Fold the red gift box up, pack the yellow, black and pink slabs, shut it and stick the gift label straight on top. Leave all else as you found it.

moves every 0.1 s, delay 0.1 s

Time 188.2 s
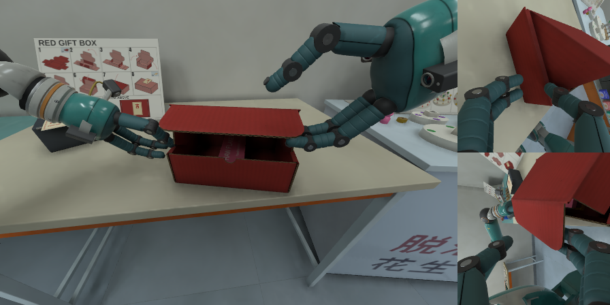C535 R518516295413547517548588504060t500461646i512538647m488538647e628458251 L465543317571565527569441459030t500524646i512477647m488477647e382517241 E500535

R501482514490500502500
R501484513490500501500
R501490508
R500497503498500500500
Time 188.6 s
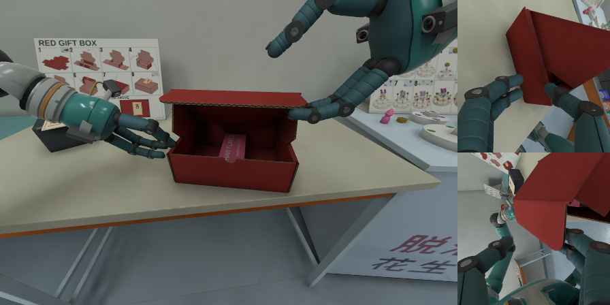C535 R518508301412547509546588490060t500461646i512538647m488538647e626455253 L465543317571565527569441459030t500524646i512477647m488477647e382517241 E500535

hold
Lt500498499
R502500500t500496500i500504500m500504500
R513501499t500492500i500507500m500507500
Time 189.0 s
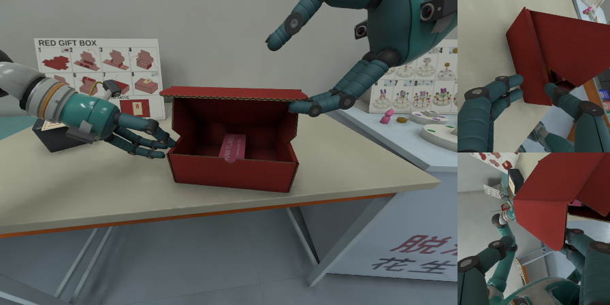C535 R518507301412547509546588489060t500461646i512538647m488538647e626455253 L465543317571565527569441459030t500524645i512477647m488477647e382517241 E500535

R524501498500499500500t500493500
R528497498502494498500 Lt500497500
R524491499504488495500
R516483502507481491500
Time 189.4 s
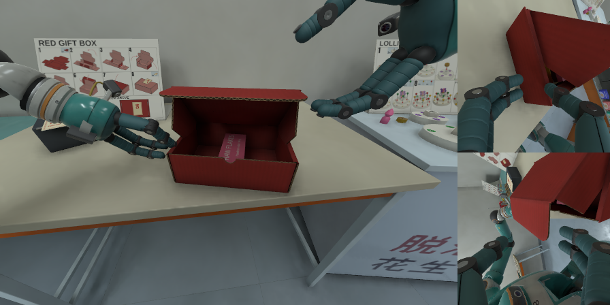C535 R528507300413549505549587493073t500454646i512544647m488545647e629455248 L465543317571565527569441459030t500524645i512477647m488477647e382517241 E500535

R507478504510475488500
R497482506511472487500i500501500e478489531
R489489508511471487500e471489538
R482495509511471486500
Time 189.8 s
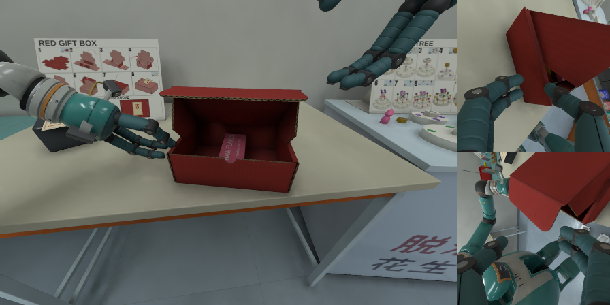C535 R530499302425564483559577526074t500453646i512545647m488545647e624451254 L465543317571565527569441459030t500524645i512477647m488477647e382517241 E500535

R477498509511472486500
R475500509511472487500
R474503508511472487500
R472508509511472487500
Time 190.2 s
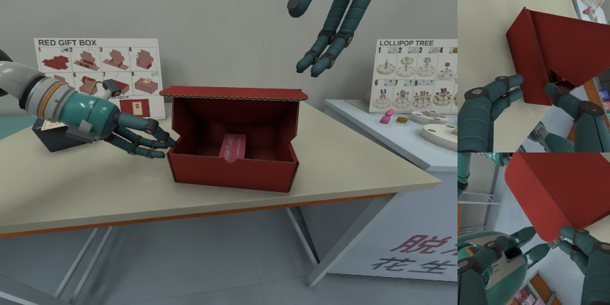C535 R522499305450580467553558561074t500453646i512545647m488545647e608447271 L465543317571565527569441459030t500524646i512477647m488477647e382517241 E500535

R471511509511472486500e444492528
R470513509511472486500e441492523
R470514509511473487500e443494518
R474518507509478490500
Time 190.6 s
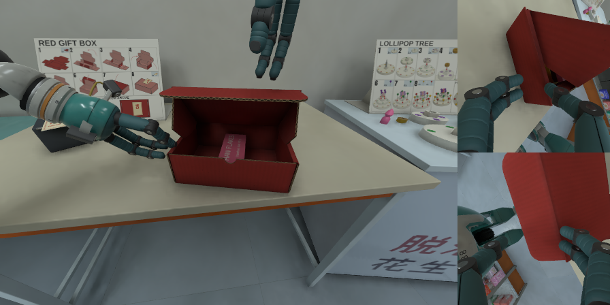C535 R510504309482592467531538587074t500453646i512545647m488545647e584445284 L465543317571565527569441459030t500524646i512477647m488477647e382517241 E500535

R480520505507484493500
R487520504504492496500
R492519502
R496513501500500500500
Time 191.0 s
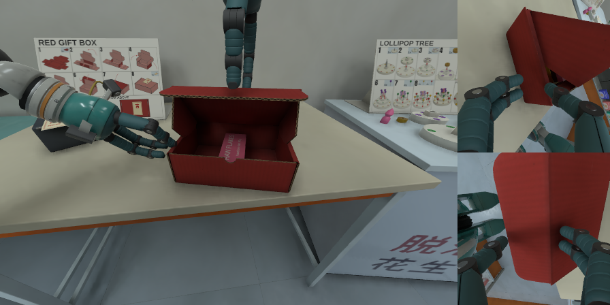C535 R503512311497596472516528595074t500453646i512545647m488545647e568446289 L465543317571565527569441459030t500524646i512477647m488477647e382517241 E500535

hold
R500501500
hold
R500501500501500500500
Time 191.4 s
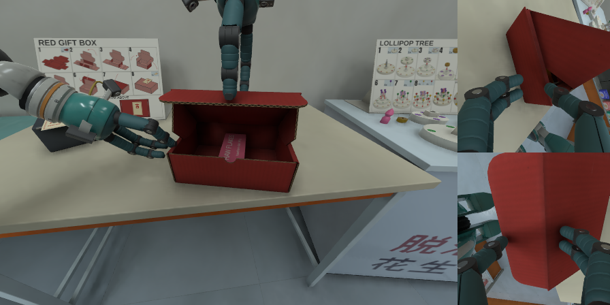C535 R502514311497596472516528595075t500453646i512545647m488545647e567448289 L465543317571565527569441459030t500524646i512477647m488477647e382517241 E500535

R500503499507500499500
R500506498514500499500
R500509498517500498500
R500512501516500498500
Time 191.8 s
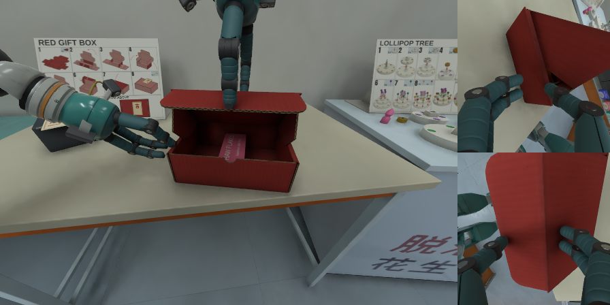C535 R502516311498599486516515598075t500453646i512545647m488545647e569445288 L465543317571565527569441459030t500524646i512477647m488477647e382517241 E500535

R500513505513500499500
R501513507510500499500
R501513509506500499500e497500500
R501514510t500502500
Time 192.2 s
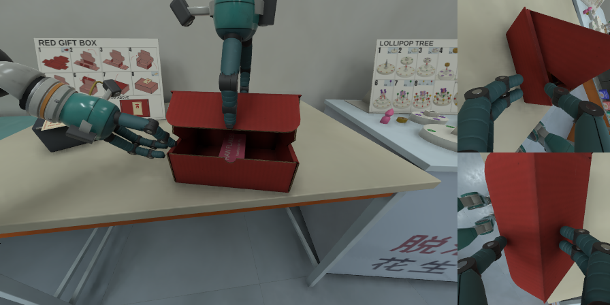C535 R502522313501600503516497599076t500452646i512545647m488545647e570443288 L465543317571565527569441459030t500524646i512477647m488477647e382517241 E500535

R501514511500500500500
R502515510499500501500t500503500
R501515507t500504500
R500517503501500500500t500505500
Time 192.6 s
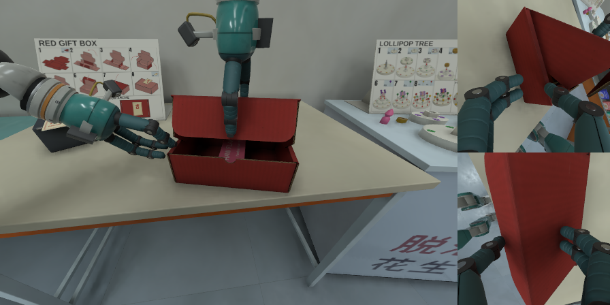C535 R503527317500600504516497599079t500450645i512546647m488546647e569446288 L465543317571565527569441459030t500524646i512477647m488477647e382517241 E500535

R500512501i500498500m500498500
Rt500509500i500495500m500495500
Ri500496500
hold
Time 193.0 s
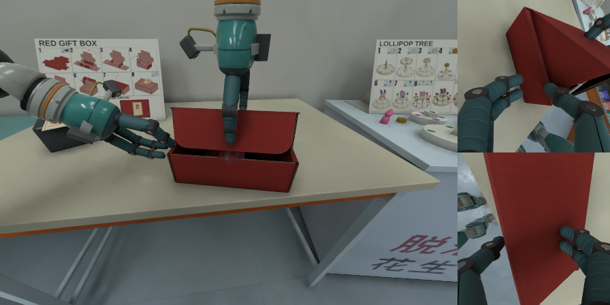C535 R502530317500600505516495599078t500450645i512545646m488546646e568448289 L465543317571565527569441459030t500524646i512477647m488477647e382517241 E500535

hold
Rt500506500
R501503500499500500500t500505500i500498500m500497500
R500506499502500499500t500504500m500498500
R500509498505500499500i500499501
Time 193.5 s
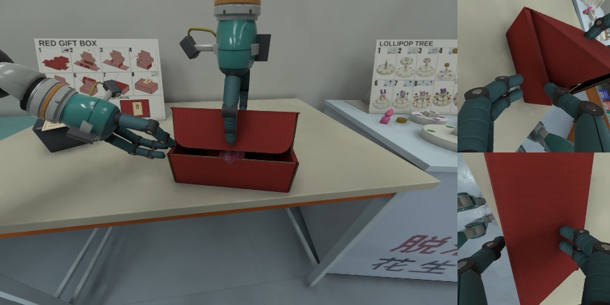C535 R502531317501600506516494599077t500451646i512545646m488545646e568448289 L465543317571565527569441459030t500524646i512477647m488477647e382517241 E500535

R500509497506500499500t500503500i500500501m500499501
R500509497506500500500m500500501
R500510497506500499500t500503500
R500508497505500499500t500505500i500499500m500499500
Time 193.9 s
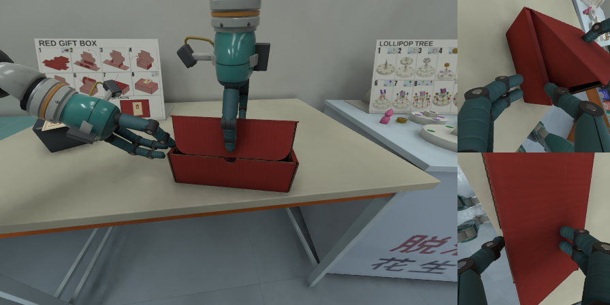C535 R502533316502599516516484597078t500450645i512545647m488546646e568447289 L465543317571565527569441459030t500524646i512477647m488477647e382517241 E500535

Rt500507500i500497500m500497500
R501503500t500508500i500496500m500495500
Ri500495500
Lt500498499
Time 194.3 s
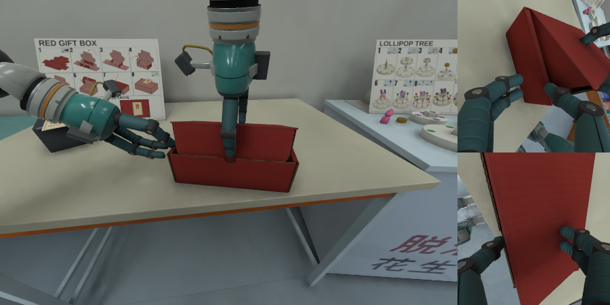C535 R502535316503598521516478596078t500451645i512546647m488546646e567447289 L465543317571565527569441459030t500524646i512477647m488477647e382517241 E500535

hold
R500503500t500506500i500497500m500496500
R500504499494500501500t500502500i500499500m500499500
R500506497488500502500t500499500i500501500m500501500
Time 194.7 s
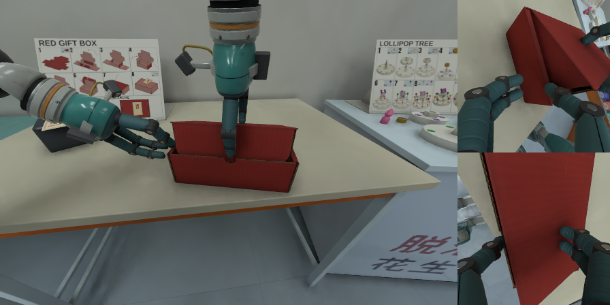C535 R502535316503598521516478596077t500451646i512545646m488546646e567447289 L465543317571565527569441459030t500524645i512477647m488477647e382517241 E500535

R499504498484501502500t500498500i500502500m500502500
R498500499483501502500t500497500i500503500m500503500
R497499498483500502500t500498500 L497496500t500497500
R498504497484499502500 L493488500
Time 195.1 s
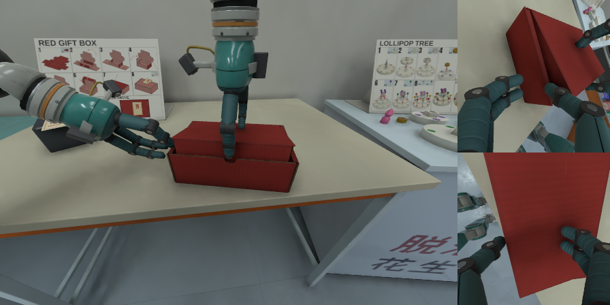C535 R502535315500600503517497599080t500450646i512547646m488548646e568451289 L465543317571565527569441459030t500524645i512477647m488477647e382517241 E500535

R499507497488499502500 L483480502
R499509498 L475478504t500501500e489488497
R499508498498500500500 L470478504
Ri500498501 L470480504t500502501
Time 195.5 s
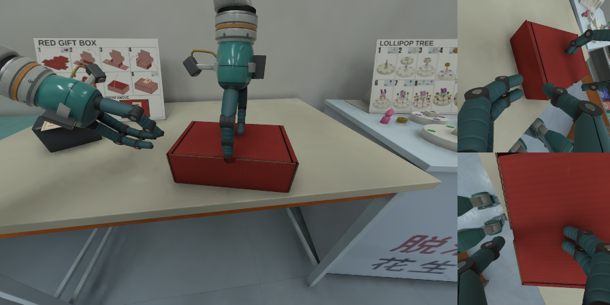C535 R501537314498599487516513598083t500449646i512550646m488549646e567456290 L460537318571566527570441459028t500522645i512477647m488477647e379513240 E500535

Ri500498501 L479486503
Lt500501500
hold
Ri500497502
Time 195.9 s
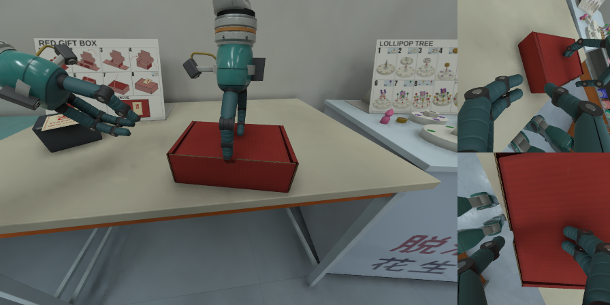C535 R501537314498599488517512598083t500449646i512550646m488549646e567456290 L450530319571566526570441459030t500524646i512477647m488477647e375509239 E500535

Rm500500501 Lt500503500i500498500m500498500
R500500498 Lt500511500i500489500m500489500
R500495498i500497501e499495500 L499500501t500514500i500485500m500485500
R501486498 L491498503501502508500i500488500m500488500
R503477499i500500499 L481496505502504517500t500506500
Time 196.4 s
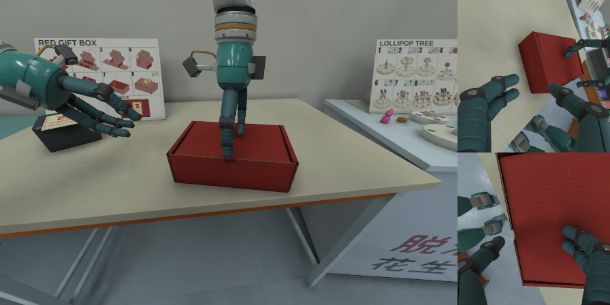C535 R501536313498599487516513598082t500449646i512548648m488549647e567455290 L450530319571566526570441459047t500533645i512469647m488468647e375509239 E500535

R505472499 L476495506502505522500
R507472499t500501500i500502499 L475497506502505523500
R505480499 L475497507503505523500
R501492499 L475497506503505522500
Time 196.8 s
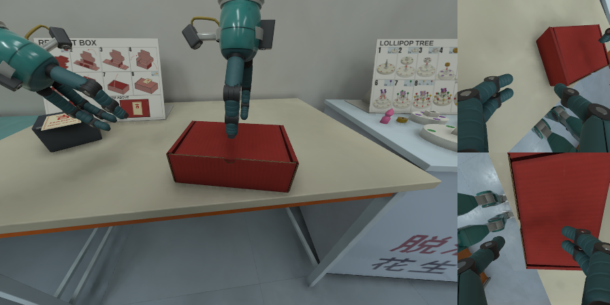C535 R503525313498599487516513598082t500449646i512548647m488549647e570449289 L440528321551582525581464453059t500539645i512462647m488462647e372498245 E500535

L475497506504504522500
L475496506505504523500
L475496506505505523500
L475497506505505522500
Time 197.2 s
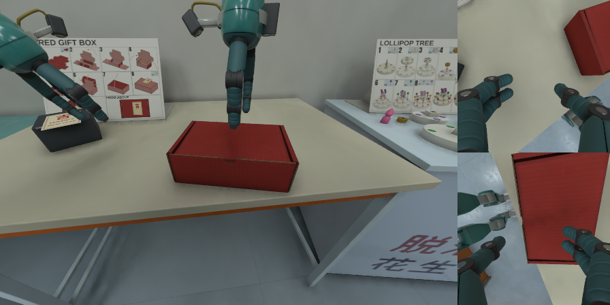C535 R504523313498599486516514598082t500450646i512549646m488549647e570448289 L428527324523593528584495446059t500539645i512462647m488462647e372489249 E500535

L475498506505505522500
L475498506506505522500
L475497506507505522500
L475498506507505521500
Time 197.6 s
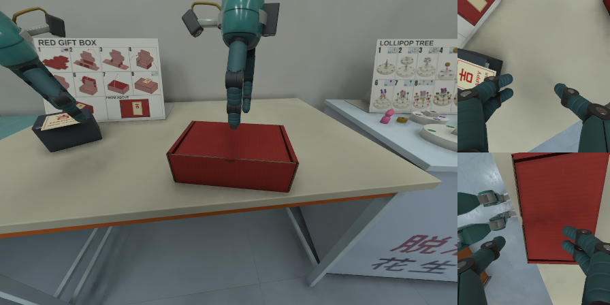C535 R504523313498599486516514598082t500450646i512549646m488549647e570448289 L417525327495593535576527441059t500539645i512462647m488462647e371483252 E500535

L475498506508505521500
L475498505509505521500
L475499505509504521500
L475499505509504521500
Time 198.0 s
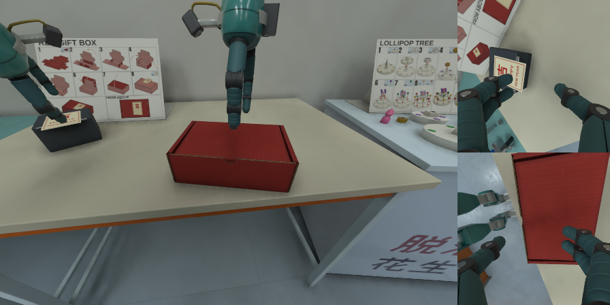C535 R504523313498599486516514598082t500450646i512549646m488549647e570448289 L405524330470583547559555441059t500539645i512462647m488462647e370480250 E500535

L483499504506503514500
hold
L499500500
L500501500500500500500
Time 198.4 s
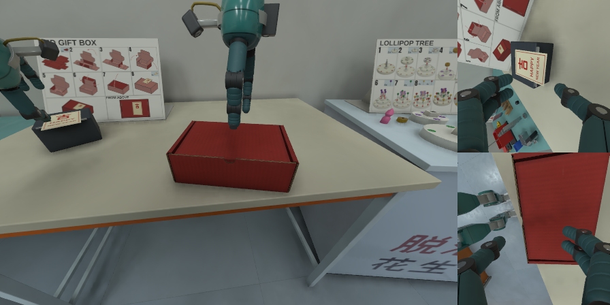C535 R504523313498599486516514598082t500450646i512549646m488549647e570448289 L398523332456571556544571445059t500539645i512462647m488462647e369479249 E500535

hold
Rt500503500i500497500m500498500 L500501500t500497500i500503500m500503500
Rt500511500i500489500m500490500 L498508504t500495500i500505500m500505500
R501500500t500512500i500488500m500488500 L496517509500499500500t500495500i500505500m500505500
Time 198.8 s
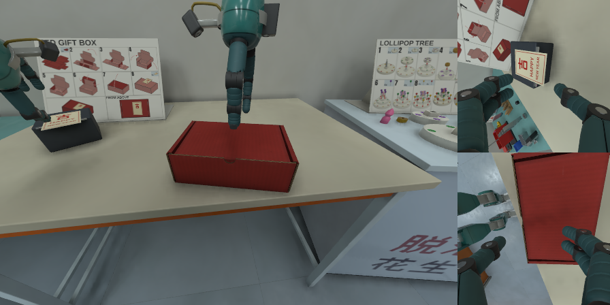C535 R504523313498599486516514598079t500451646i512547646m488548647e570448289 L398523332456571556544571445057t500537645i512463647m488463647e369480249 E500535

R505501503501508500500i500488500m500488500 L495522511t500495500i500505500m500505500
R511501506502517501500t500508500i500488500m500488500 L494523511500499500500t500495500i500505500m500505500
R515501508502522501500t500511500i500488500m500488500 L494519510t500495500i500505500m500505500
R516501508502523501500t500512500i500489500m500488500 L495515508t500495500i500505500m500505500
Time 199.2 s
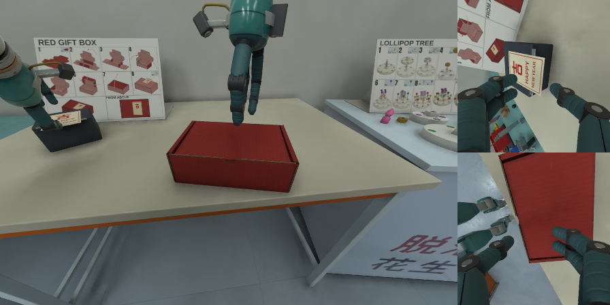C535 R507523314496599489532512594051t500464646i512532647m488533647e573447288 L395532337455571555545571445045t500531646i512469647m488469647e371484250 E500535

R515501507502523501500t500507500i500495500m500494500e516493494 L494511508t500495500i500506500m500506500
R515501507503523501500t500506500i500496500m500495500 L494510508t500495500i500506500m500505500
R515500508503523500500t500503499m500497499 L494509507t500495500i500506500m500505500
R515501507502523500500t500502500m500498500 L495510506t500495500i500506500m500505500
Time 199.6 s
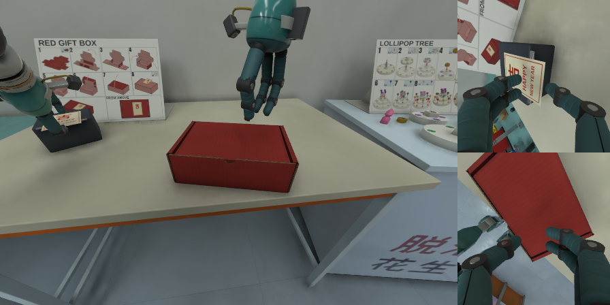C535 R513524318492600495562509578033t500474646i512524647m488524647e580445286 L393537340455571555545571445033t500525646i512476647m488475647e372487251 E500535

R514501508503523500500t500501500 L496506504t500495500i500506500m500505500
R515501508503523500500 Lt500495500i500506500m500505500
R515501507502522499500 Lt500495500i500506500m500506500
R515501507502522499500 L500500500t500495500i500506500m500506500
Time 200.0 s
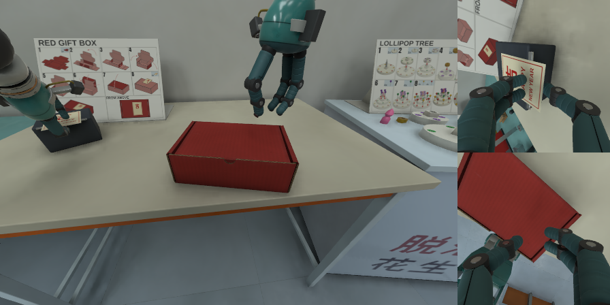C535 R520524321492600502585506553030t500476646i512523646m488523647e585443283 L391539341455571555545571445020t500519646i512483647m488481647e372488251 E500535

R514501507502523499500e504492496 Lt500495500i500506500m500506500
R514501508502523499500 Lt500495500i500506500m500506500
R514501508502523498500 Lt500495500i500506500m500506500
R514502507502523498500 Lt500495500i500506500m500506500
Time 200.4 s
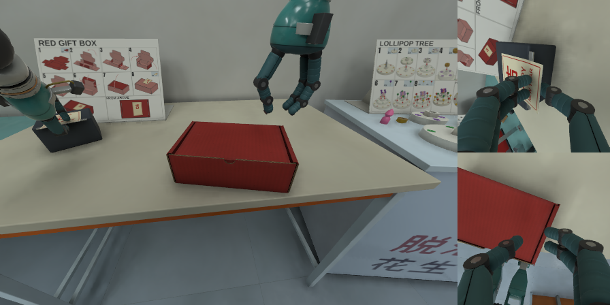C535 R526525324495600507598503522030t500476646i512523646m488523647e587441282 L391539342455571555545571445007t500513646i512490647m488488647e372488251 E500535

R514501508502523498500 Lt500495500i500501500m500506500
R514501508502522498500 Lt500498499i500503498m500502499
R510500505501515499500 Lt500495497i500506497m500505497
R504500502 Lt500491496i500510496m500508496
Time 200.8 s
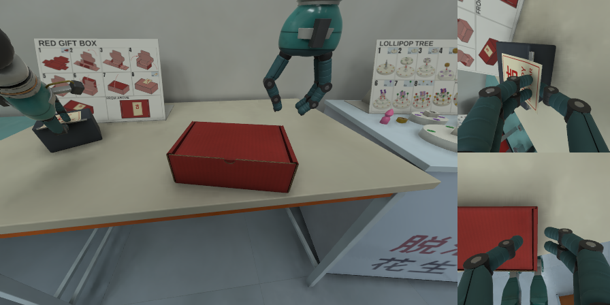C535 R532526328501599510599500489030t500476646i512523646m488523647e588439281 L391539342455571555544571445003t500511646i512491647m488491647e372488251 E500535

Lt500490495i500510496m500509496
Lt500491496i500510496
L500497500i500511496m500509496
L499491501t500493497
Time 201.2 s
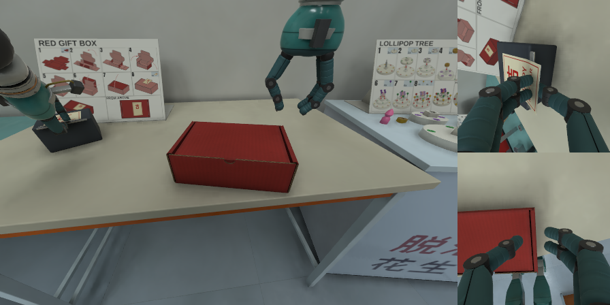C535 R532526328501599510599500487030t500476646i512523646m488523647e588439281 L391539342455570555544571445000t500508644i512492647m488491647e372488251 E500535

L499486502e499497501
L499484502t500493497
L498482503
L496478506
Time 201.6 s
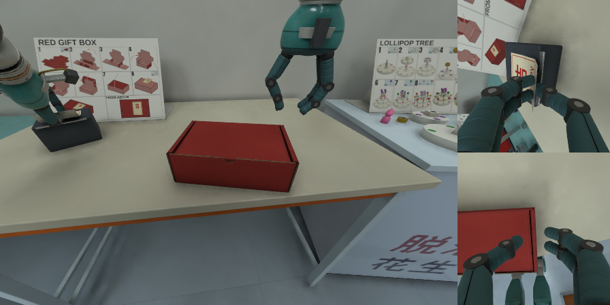C535 R532525328501599510599500487030t500476646i512523646m488523647e588439281 L391533343456571555545571445000t500507644i512495646m488494646e372486252 E500535

L496476506
L496473504
L498468502
L501466500
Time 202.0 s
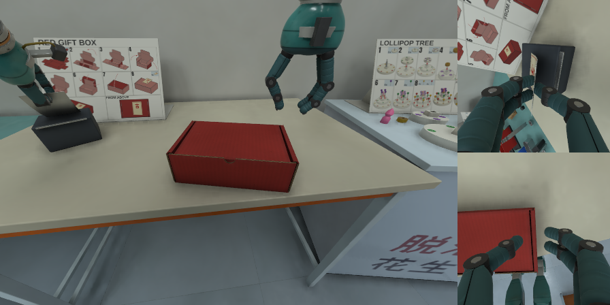C535 R532525328501599510599500487030t500476646i512523646m488523647e588439281 L389522344455571555545571445000t500507644i512495646m488494646e371481252 E500535

L519472496500504500500
L541481491500510500500
L555487489500513500500
L558490489500513500500
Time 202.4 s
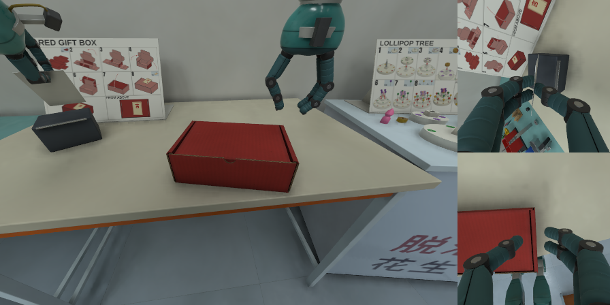C535 R532525328501599510599500487030t500476646i512523646m488523647e588439281 L401511342461571559539571441000t500507644i512495646m488494646e372476254 E500535

L559493490500513500500
L559494490500513500500
L559496491500513500500e522510523
L558497491499512500500e525511524
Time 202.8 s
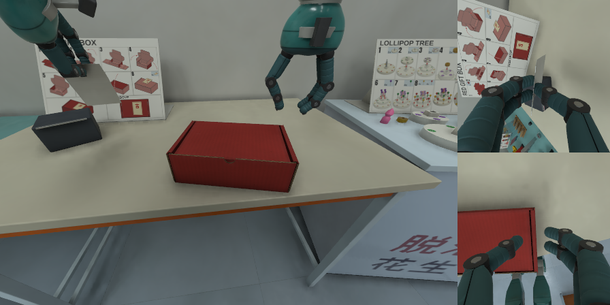C535 R532525328501599510599500487030t500476646i512523646m488523647e588439281 L426508338473570566527571435000t500507644i512495646m488494646e377478262 E500535

L558499491499512500500e528510525
L559501491500512500500e530508525
L559503491500512500500e530498526
L558502491500512500500e532494525
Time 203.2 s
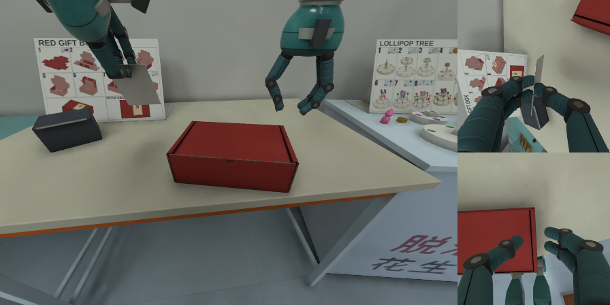C535 R532525328501600510599500487030t500476646i512523646m488523647e588439281 L452508334485571569515571431000t500507644i512495646m488494646e389482272 E500535

L558504491500512500500e533493523
L558506491500511500500e535492521
L558508490500511500500
L558509490500512499500
